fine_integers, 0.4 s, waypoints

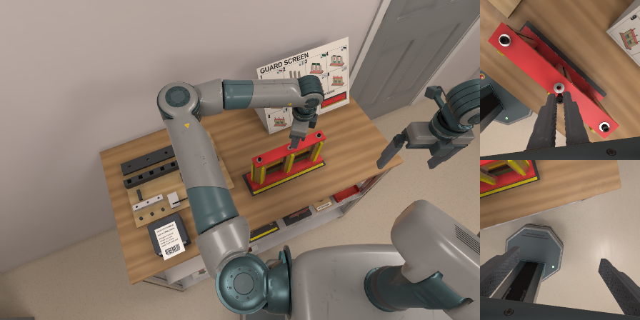R 380 -204 378, 0 0 -100, 0 -100 0, 128. L 536 66 235, 0 0 -100, 96 -26 0, 12. Base. Camera 24 229 1084, 46 3 -89, 1 -100 -3
37989,-20449,37831,-31388,47,62,12800,53608,6647,23502,24951,19067,30,1173,0,0,0

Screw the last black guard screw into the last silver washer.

37981,-20452,37833,-31402,49,58,12800,53492,6826,23419,24958,19066,37,2,-5,2,-1
